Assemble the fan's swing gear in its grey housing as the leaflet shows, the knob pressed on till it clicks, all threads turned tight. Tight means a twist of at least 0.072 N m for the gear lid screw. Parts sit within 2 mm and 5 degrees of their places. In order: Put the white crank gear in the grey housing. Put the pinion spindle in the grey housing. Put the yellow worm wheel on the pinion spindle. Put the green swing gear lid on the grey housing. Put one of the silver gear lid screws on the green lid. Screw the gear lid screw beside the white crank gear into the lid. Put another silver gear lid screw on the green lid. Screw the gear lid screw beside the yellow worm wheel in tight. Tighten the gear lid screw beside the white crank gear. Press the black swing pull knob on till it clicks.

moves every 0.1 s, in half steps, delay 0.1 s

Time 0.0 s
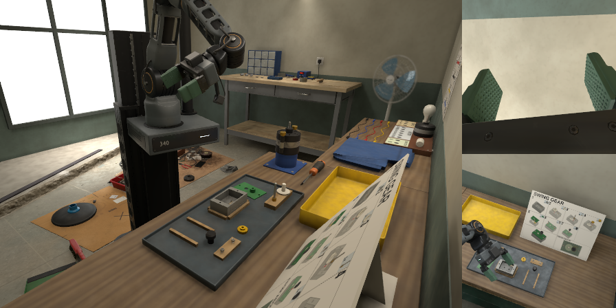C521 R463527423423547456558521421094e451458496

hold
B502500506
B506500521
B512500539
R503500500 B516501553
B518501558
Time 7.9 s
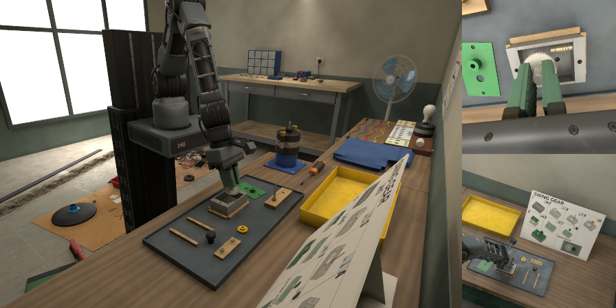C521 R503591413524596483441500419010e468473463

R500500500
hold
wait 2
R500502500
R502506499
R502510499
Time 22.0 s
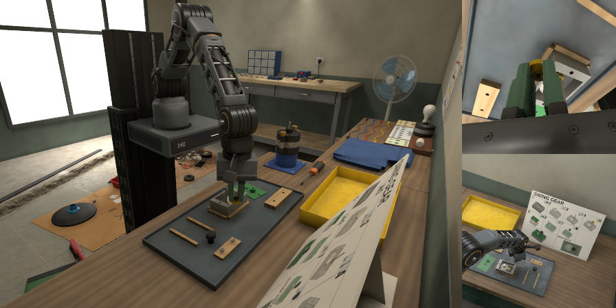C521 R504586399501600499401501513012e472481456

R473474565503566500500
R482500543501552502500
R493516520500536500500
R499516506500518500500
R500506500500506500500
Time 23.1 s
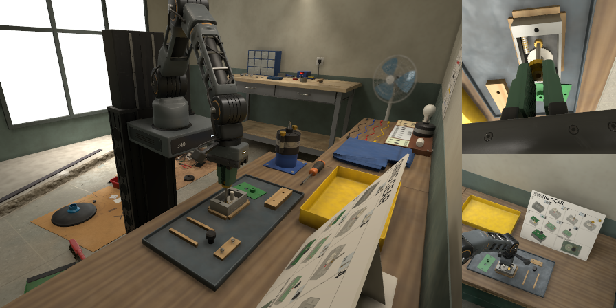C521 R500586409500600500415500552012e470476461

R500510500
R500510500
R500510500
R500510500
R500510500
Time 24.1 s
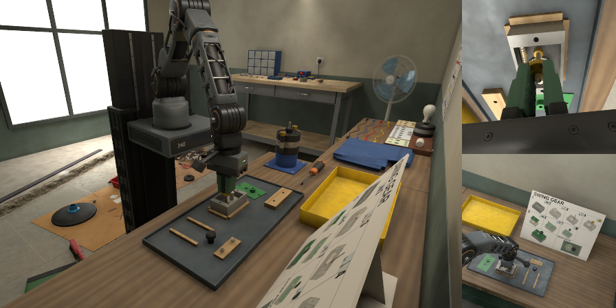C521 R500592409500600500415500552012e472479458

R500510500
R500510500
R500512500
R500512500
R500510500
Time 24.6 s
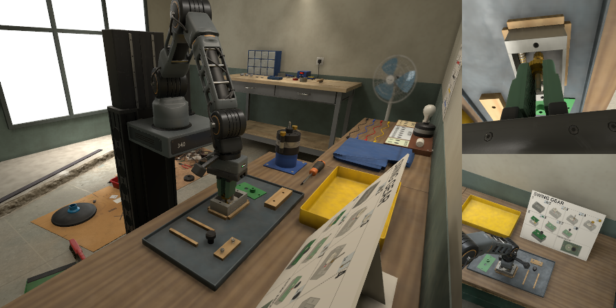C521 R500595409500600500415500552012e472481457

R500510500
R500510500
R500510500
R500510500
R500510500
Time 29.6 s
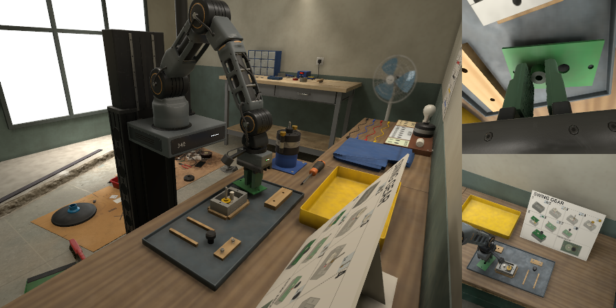C521 R519595431500600499436501577017e483478468

R463436458503578500500
R454448445500580500500
R446464438500582500500
R445480436500582500500
R447492439500580500500
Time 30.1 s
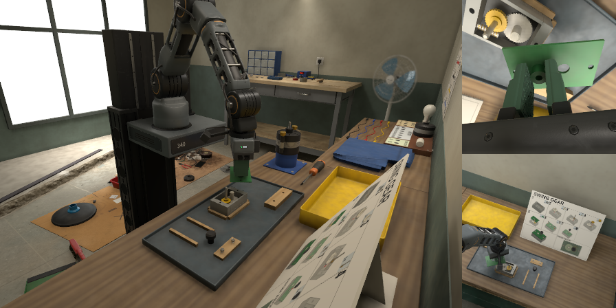C521 R506583416500600500508500600017e473473465

R453502447498574501500
R469508466498556501500
R487510482500538500500
R495506494500520500500
R499502498
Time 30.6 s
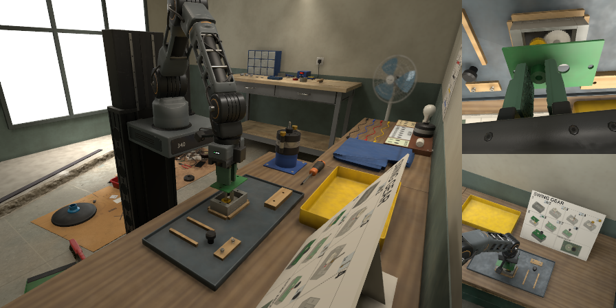C521 R499584408500600500552500585017e470476461

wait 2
R501502502
R503504500500498500500
R503506500
R500508500
R500510500
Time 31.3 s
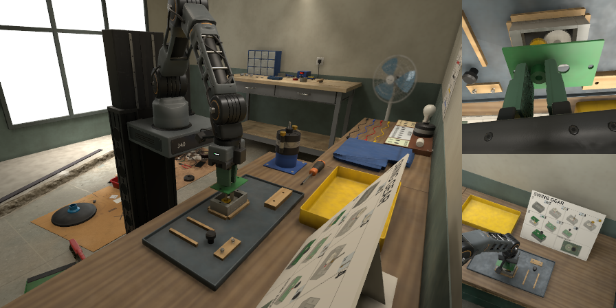C521 R500586408500600500552500586017e470476460

R500510500
R500510500
R500510500
R500510500
R500510500
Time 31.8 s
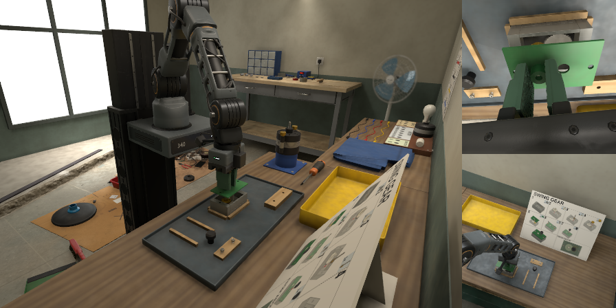C521 R500588408500600500552500586017e471478459

R500510500
R500508500
R500508500
R500510500
R500510500
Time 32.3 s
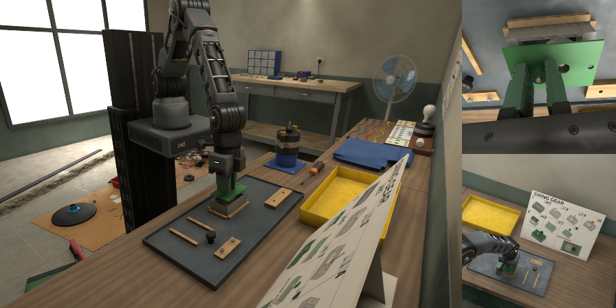C521 R500591408500600500552500586017e472479458

R500510500
R500510500
R500510500
R500510500
R500510500
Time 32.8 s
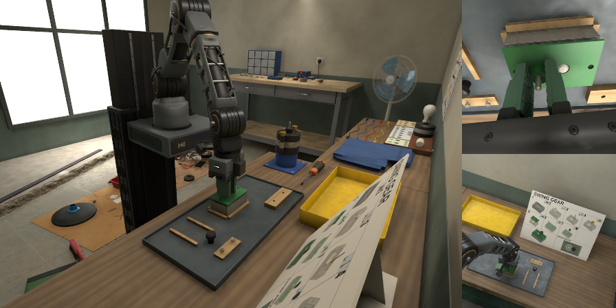C521 R500594408500600500552500586017e472480457

R500506500
R500504500
hold
hold
R500500500
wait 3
R500500500500500500510
R500500500500500500505
hold
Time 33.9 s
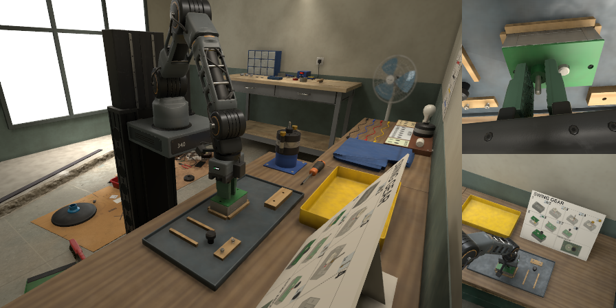C521 R500595408500600500552500586018e472481456

hold
R500496500500498500500
R500482500500490500500
R500468497500474500500
R500454493500452500500
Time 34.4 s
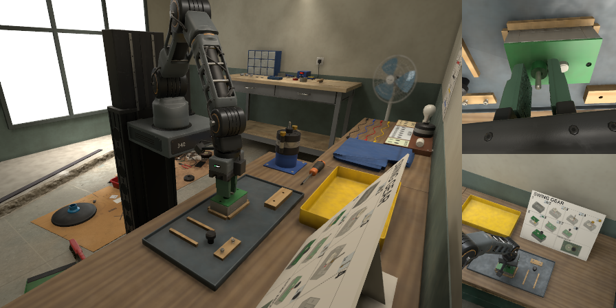C521 R500591408500600500543500590022e472479458

R502450483500434500500
R504456472500424500500
R506468461500422500496
R507482450500420500500
R508496447500422500500
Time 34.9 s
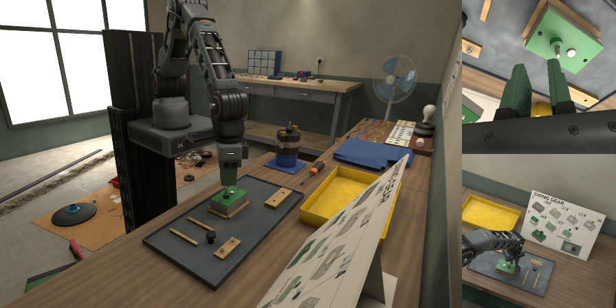C521 R501581399500600500475500597022e470479458

R508508444498422501500
R508516444498422501500
R510522443500420500500
R508524444500420500500
R508528447498422501500
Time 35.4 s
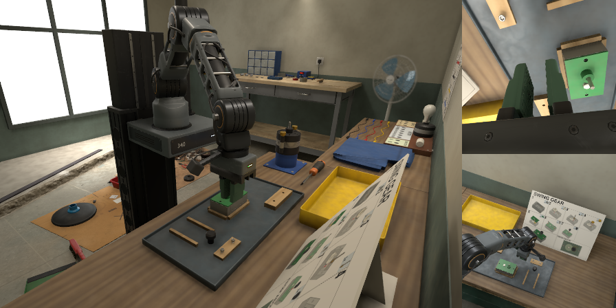C521 R503585385500600501420500560018e472488450

R509530448498422501500
R507532450500422500500
R505534454499422498500
R505532464499426498500
R505526474498434501500
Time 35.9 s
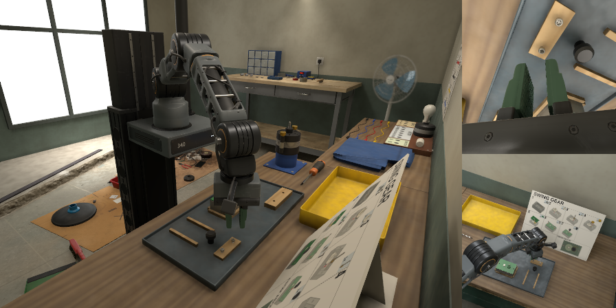C521 R505594371500600501401500484018e474507440

R504518485498452501500
R501510494500470500500
R499502498500486500500
hold
hold
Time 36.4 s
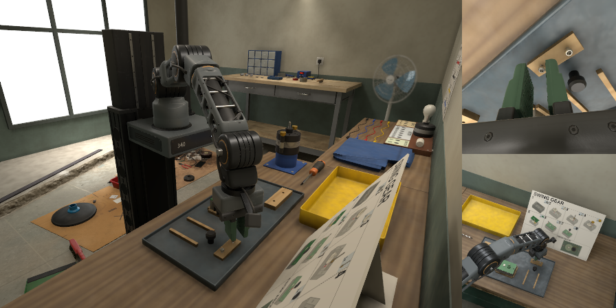C521 R506596369500600500409500459018e474511439

R502516499
R500530497
R500534497
R499528498499500498482
R500516500
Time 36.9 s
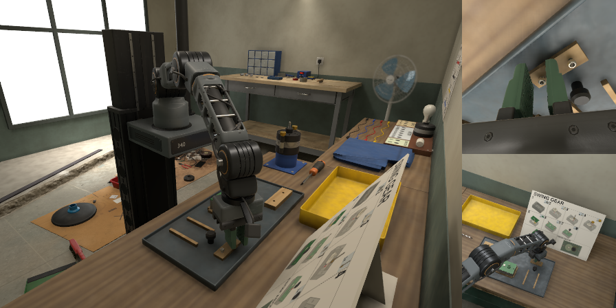C521 R506603368500600500409500459018e475516438

hold
hold
hold
hold
R500498500
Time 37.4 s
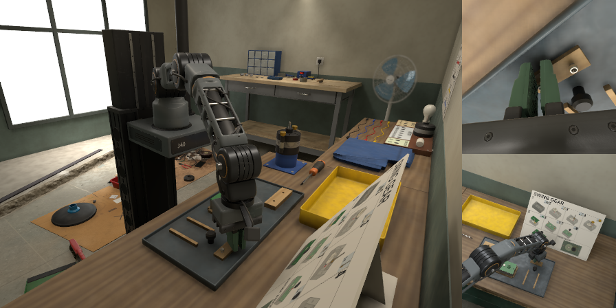C521 R506604368500600500409500459008e475516438

R500482500500498500500
R500466503500492500500
R500456510500468500500
R502456519501440502500
R501460532501426502500
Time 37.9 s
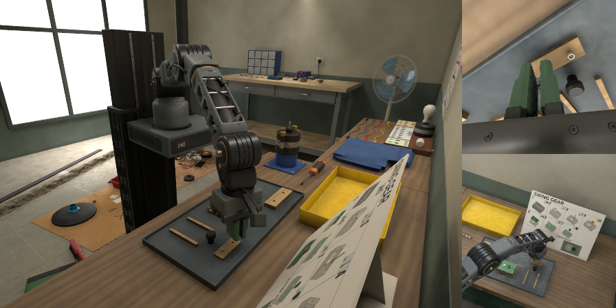C521 R506596370500600500417500444008e474511439

R502466543500422500500
R502470553500422500500
R503476560500422500500
R503480565501422502500
R502484566501422502500
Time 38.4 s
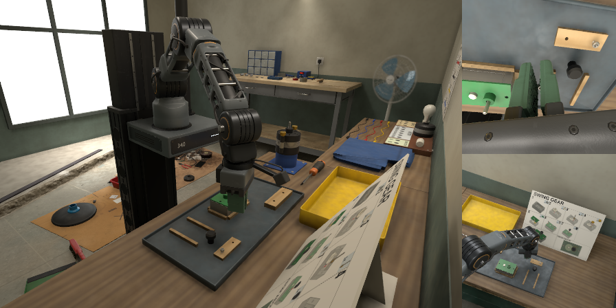C521 R506588384500600500477500403008e474495446

R503488568500422500500
R504490569500422500500
R503494570501422502500
R503498568501422502500
R502502566500422500500
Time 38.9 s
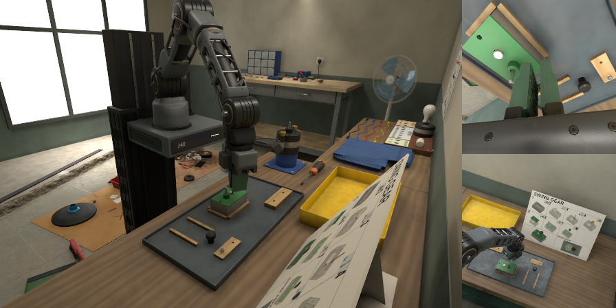C521 R507586403500600500549500413008e474482457

R503504565500422500500
R504510562500422500500
R503516558501422502500
R500522547501426502500
R502524536500430500500
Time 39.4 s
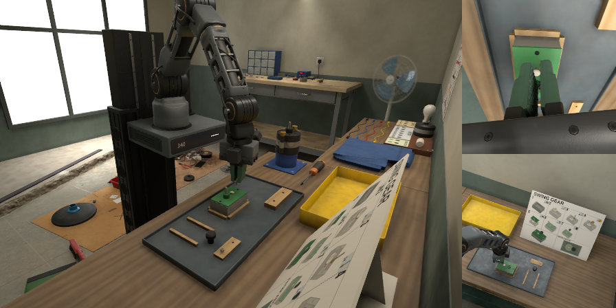C521 R507588419500600500595500468008e475475464

R501522522500446500500
R500518510500466500500
R500510500502484499500
hold
R500500500500500500500
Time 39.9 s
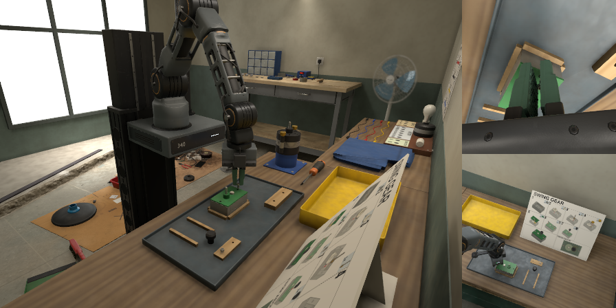C521 R508593423500600500600500504008e476476464

hold
hold
hold
R499502498
R497504500
R497506500
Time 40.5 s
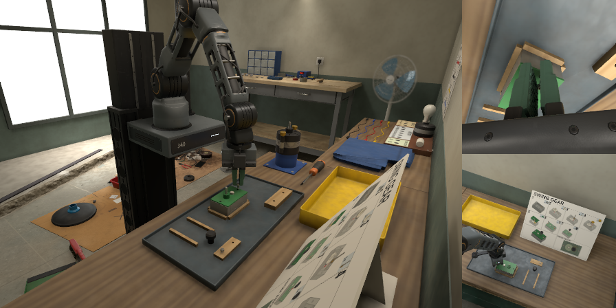C521 R507593423500600500600500504008e476476464

R500508500
R502508499
R502508499
R500508500
R500508500
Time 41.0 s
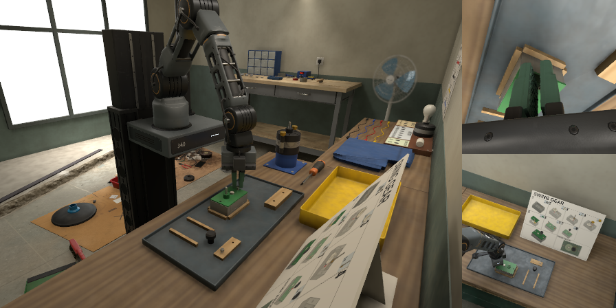C521 R507595423500600500600500503008e477478463

R500506500
hold
hold
R507502500500548500500
R513504498500598500500
R514502495502616499500
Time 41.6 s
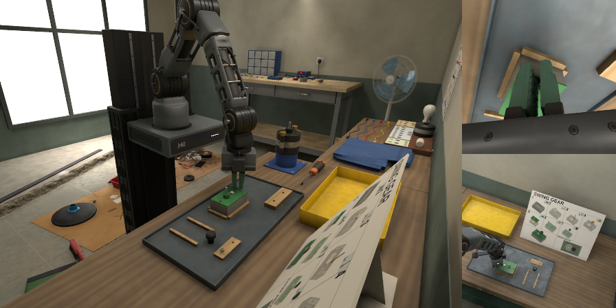C521 R508596423500600500599500490008e478478463

R512502493502618499500
R510502490502618499500
R508502487499618498500
R505502486499620498500
R501504484502618499500
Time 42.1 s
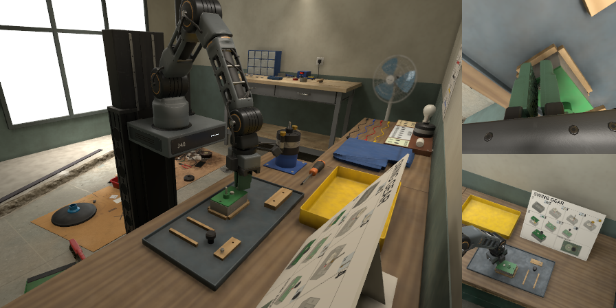C521 R511596421500600500536500407008e479480462

R496504485502618499500
R495504486500618500500
R492504489500616500500
R488504491500610500510
R492504496500570500505
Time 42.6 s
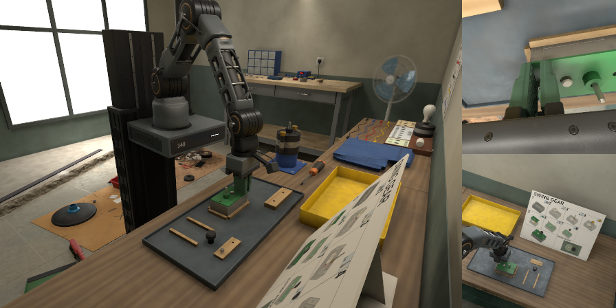C521 R510596417500600500433500426008e479481460

R497502500500522500500
R504502505500458500500
R509500508500408500500
R508500511500388500500
R507500512500382500500
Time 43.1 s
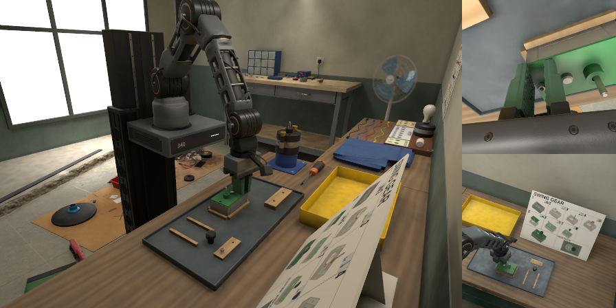C521 R511596417500600500444500417013e479481460

R504498515500384500500
R501498514500384500500
R498500514500384500500
R494500512500384500500
R490500513500382500500
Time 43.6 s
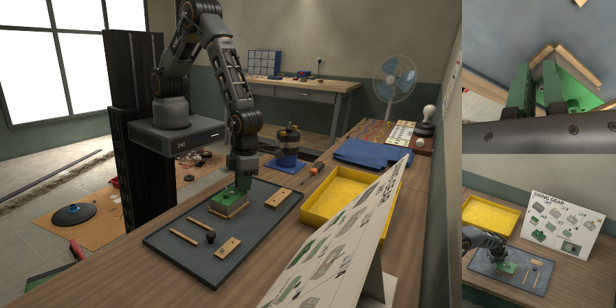C521 R511596421500600500538500408013e479480462

R488500511500384500500
R488500507500384500500
R487500502500392500487
R490500500499430498500
R497500500499480498500
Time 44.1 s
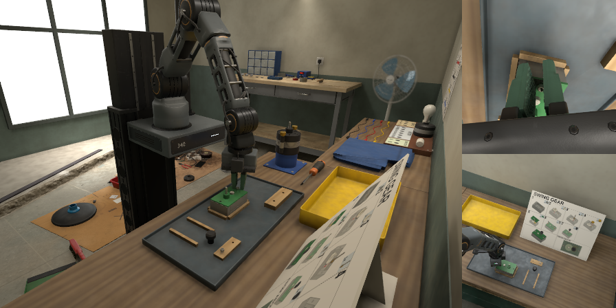C521 R508596423500600500600500497013e477478463

R506500501500542500500
R513500498501592502500
R514500495500614500500
R514500492500616500500
R512500489500618500500
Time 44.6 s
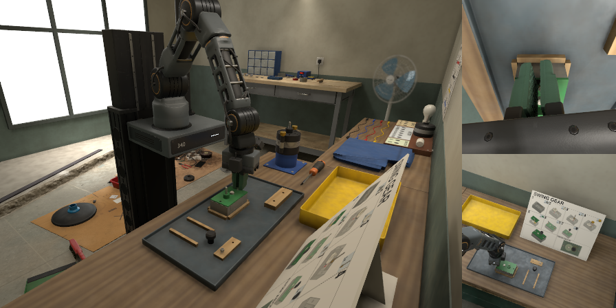C521 R510596422500600500579500439008e479479462

R508500487500618500500
R505500486499616498500
R501500484499616498500
R496500485502616499500
R494500485500618500500
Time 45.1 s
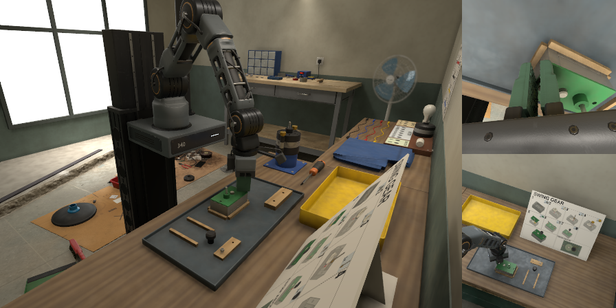C521 R511596419500600500492500400008e479481461

R490500487500616500500
R490500490499608498510
R492500493500570500505
R499500498500520500500
R505500504500458500500
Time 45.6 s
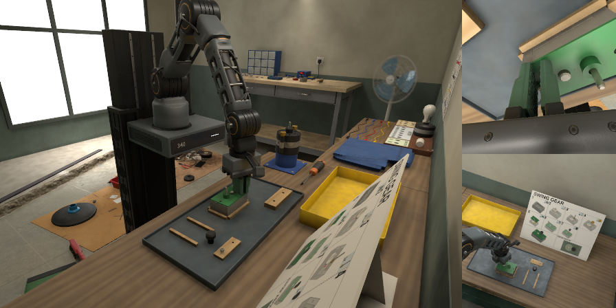C521 R509596416500600500413500451016e478481460

R509500508500406500500
R508500511498386501500
R508500514498384501500
R505500516500384500500
R499500516500384500500
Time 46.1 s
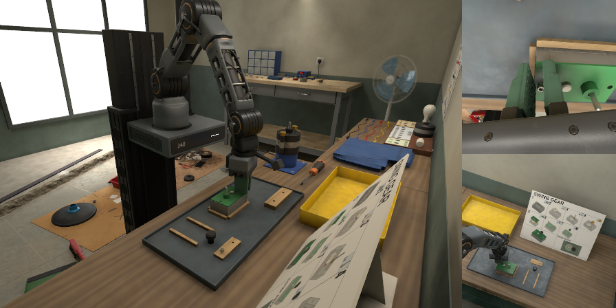C521 R511596418500600500473500404013e479481461

R495498514500384500500
R494498512500382500500
R491500512500384500500
R490500510498384501500
R488500507498384501500
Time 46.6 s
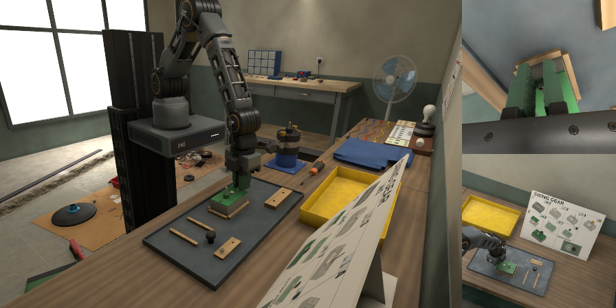C521 R510596422500600500581500441013e478479463

R486500505500390500487
R490500500500430500500
R494500499500472500500
hold
hold
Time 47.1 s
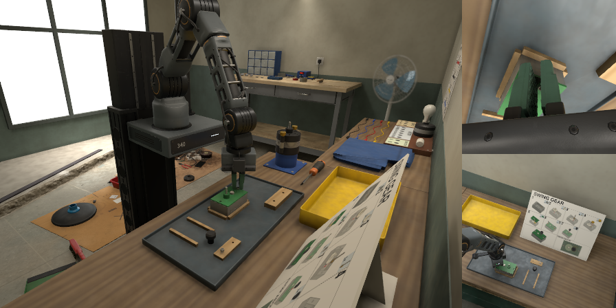C521 R507596423500600500600500503008e477478463

hold
hold
R507500500500548500500
R513500498500598500500
R514500495500616500500
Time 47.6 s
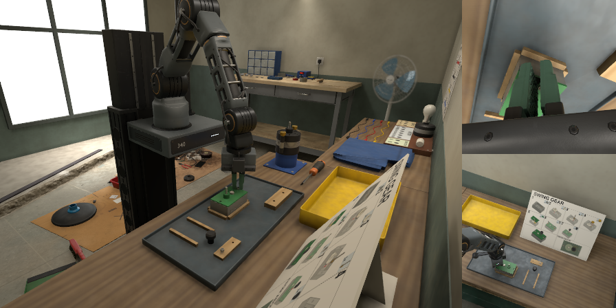C521 R508596423500600500598500478008e478478463

R514500492502616499500
R512500489502616499500
R508500487500618500500
R505500486499616498500
R501500484499616498500
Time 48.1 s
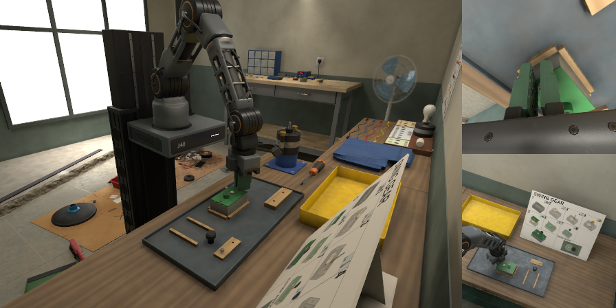C521 R511596421499600500534501406008e479480462

R498500484500616500500
R495500486500616500500
R492500486500616500500
R490500490500610500510
R492500493500570500505
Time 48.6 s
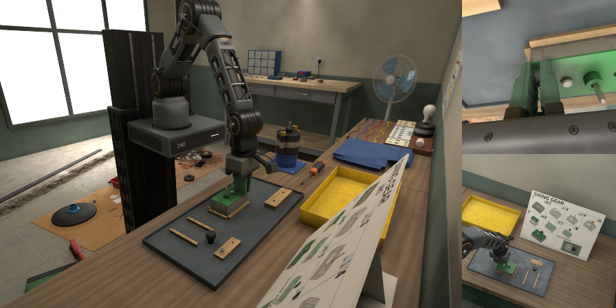C521 R510596417500600500432500426008e479481460

R498500497500520500500
R504500502500458500500
R509500508500408500500
R510500513498386501500
R508500514498384501500
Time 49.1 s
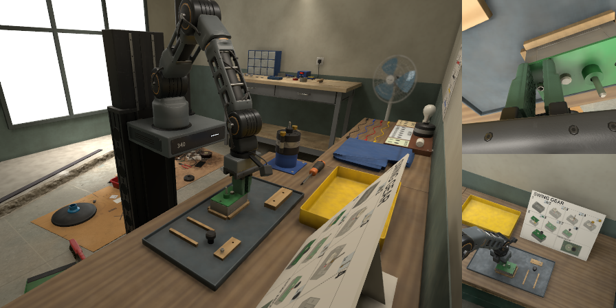C521 R511596417500600500443500418013e479481460

R504500515500384500500
R499500516500382500500
R496500515500384500500
R494498512500384500500
R491500512500382500500
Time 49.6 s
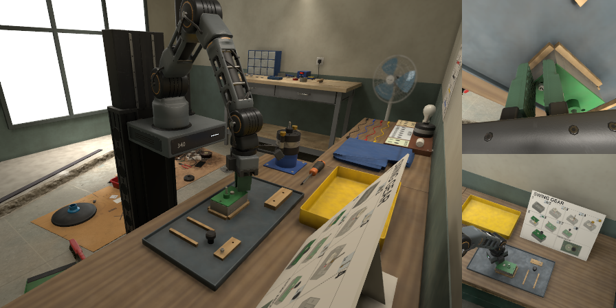C521 R511596421500600500548500412013e479479462

R489500508500384500500
R488500507500386500500
R485500504498390501487
R491500502498430501500
R498500501500480500500
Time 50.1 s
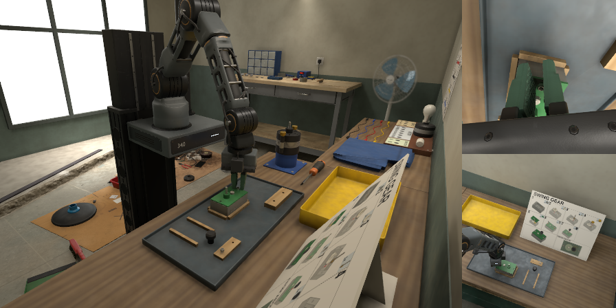C521 R508596423500600500600500497013e478478463

R506500501500542500500
R510500497500592500500
R514500495502614499500
R513500490502616499500
R510500487500616500500
